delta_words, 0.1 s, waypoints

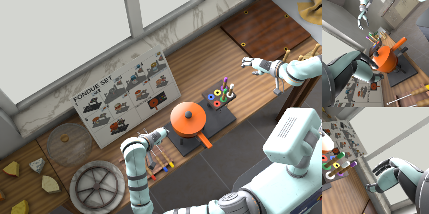R 291 1238 764, -28 89 35, -79 -42 44, 38, tips 12 14 104, 18 64 105, 3 65 106. L -50 1339 521, 14 96 24, -67 27 -69, 9, tips 13 -24 105, 13 -55 105, 5 -36 62. Base. Camera 1558, -4 90 44, 100 5 0

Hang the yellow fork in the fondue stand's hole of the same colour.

R right 0 tipaway 0 open 1t500500500i500501500m500500500 L left 5 down 133 near 8 tipaway 12 cw 10 tipleft 18 close 1t500500500i499499500m500500499 B500500500
